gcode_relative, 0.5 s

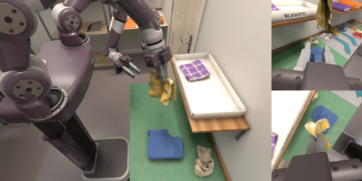R 459 -48 1232, 24 -28 -93, -76 -64 -1, 3. L 338 110 1132, 66 -73 -18, -74 -67 -2, 30. Base. Camera 365 -497 1653, -4 68 -73, 100 -2 -7

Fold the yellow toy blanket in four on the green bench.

T1 G91 G1 X-0.3 Y6.1 Z0.3 A-0.4 B0.0 C0.0 S2.2
T2 G91 G1 X-0.2 Y5.7 Z-0.7 A-0.2 B0.0 C0.0 S29.9
M100 (base) -3.6 110.3 -0.1
